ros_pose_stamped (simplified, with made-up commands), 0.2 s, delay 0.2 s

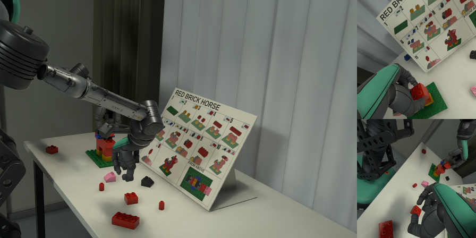R 335 -346 104, -1 1 -100, -6 100 1, 11, tips 18 29 106, 17 66 107, 6 44 74, -10 40 66, -22 39 59. L 411 -14 127, 0 1 -100, -100 -4 0, 15, tips 15 -26 124, 15 -67 125, 6 -44 65, -10 -41 58, -21 -40 53. Camera -11 -1219 537, 48 83 -27, 87 -49 6
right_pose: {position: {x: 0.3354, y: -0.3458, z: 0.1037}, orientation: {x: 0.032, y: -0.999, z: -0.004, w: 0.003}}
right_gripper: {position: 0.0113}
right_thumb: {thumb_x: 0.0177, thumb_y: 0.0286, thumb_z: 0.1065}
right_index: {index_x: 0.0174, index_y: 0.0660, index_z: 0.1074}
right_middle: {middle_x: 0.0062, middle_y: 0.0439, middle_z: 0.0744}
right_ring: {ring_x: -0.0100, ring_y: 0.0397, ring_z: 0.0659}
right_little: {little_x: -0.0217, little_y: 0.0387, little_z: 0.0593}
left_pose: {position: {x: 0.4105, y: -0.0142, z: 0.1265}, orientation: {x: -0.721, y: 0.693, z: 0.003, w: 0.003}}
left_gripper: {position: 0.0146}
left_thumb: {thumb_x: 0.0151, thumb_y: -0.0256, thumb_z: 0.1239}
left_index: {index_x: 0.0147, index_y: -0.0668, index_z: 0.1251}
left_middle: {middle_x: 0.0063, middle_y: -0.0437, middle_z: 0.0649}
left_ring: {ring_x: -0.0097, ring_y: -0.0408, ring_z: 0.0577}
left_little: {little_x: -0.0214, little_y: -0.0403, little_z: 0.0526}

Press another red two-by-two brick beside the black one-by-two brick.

right_pose: {position: {x: 0.3353, y: -0.3460, z: 0.1038}, orientation: {x: 0.032, y: -0.999, z: -0.004, w: 0.003}}
right_gripper: {position: 0.0112}
right_thumb: {thumb_x: 0.0179, thumb_y: 0.0287, thumb_z: 0.1069}
right_index: {index_x: 0.0179, index_y: 0.0653, index_z: 0.1072}
right_middle: {middle_x: 0.0061, middle_y: 0.0440, middle_z: 0.0746}
right_ring: {ring_x: -0.0104, ring_y: 0.0399, ring_z: 0.0655}
right_little: {little_x: -0.0214, little_y: 0.0387, little_z: 0.0593}
left_pose: {position: {x: 0.4161, y: -0.0088, z: 0.1180}, orientation: {x: -0.718, y: 0.696, z: 0.001, w: 0.003}}
left_gripper: {position: 0.0004}
left_thumb: {thumb_x: 0.0162, thumb_y: -0.0408, thumb_z: 0.1200}
left_index: {index_x: 0.0169, index_y: -0.0518, index_z: 0.1210}
left_middle: {middle_x: 0.0063, middle_y: -0.0442, middle_z: 0.0629}
left_ring: {ring_x: -0.0106, ring_y: -0.0424, ring_z: 0.0558}
left_little: {little_x: -0.0215, little_y: -0.0415, little_z: 0.0507}
